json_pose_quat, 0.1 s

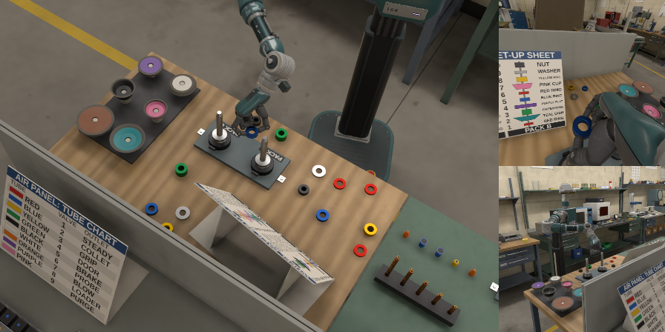R 605 -359 1059, 44 23 -87, 49 -87 2, 21, tips 17 21 107, 17 71 108, 6 45 63, -10 42 56, -22 42 51. Base. Camera 1586 -187 2506, -51 -9 -85, -23 97 4
{"arm": {"position": [0.605, -0.359, 1.059], "rotation": [0.058, -0.933, -0.248, -0.252], "gripper": 0.021, "thumb": [0.017, 0.021, 0.107], "index": [0.017, 0.071, 0.108], "middle": [0.006, 0.045, 0.063], "ring": [-0.010, 0.042, 0.056], "little": [-0.022, 0.042, 0.051]}, "base": [0.000, 0.000, 0.000]}

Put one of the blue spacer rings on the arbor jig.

{"arm": {"position": [0.590, -0.322, 1.066], "rotation": [0.079, -0.915, -0.310, -0.248], "gripper": 0.006, "thumb": [0.017, 0.028, 0.105], "index": [0.018, 0.063, 0.105], "ring": [-0.010, 0.043, 0.056], "little": [-0.021, 0.041, 0.052]}}
